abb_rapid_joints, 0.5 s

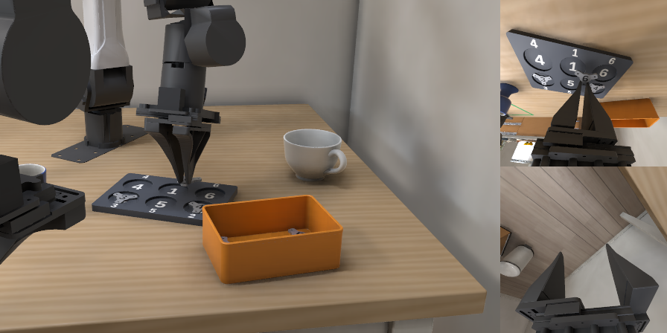R joints 0 24 74 81 89 1, 398 -297 127, 2 1 -100, 1 100 1, 75. L joints 27 0 123 44 76 -48, 309 165 36, 8 -31 -95, 97 23 0, 8. Camera 742 -515 363, -41 84 -36, 89 45 2
T_ROB_R: MoveAbsJ [0.2,24.0,73.9,81.2,89.5,0.7], vmax, fine, tool0;
T_ROB_R: g_MoveTo 75.0;
T_ROB_L: MoveAbsJ [26.6,0.2,123.2,44.3,76.1,-48.4], vmax, fine, tool0;
T_ROB_L: g_MoveTo 8.4;

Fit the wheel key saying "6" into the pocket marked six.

T_ROB_L: MoveAbsJ [22.7,6.9,118.4,43.4,74.8,-52.9], vmax, fine, tool0;
T_ROB_L: g_MoveTo 0.0;
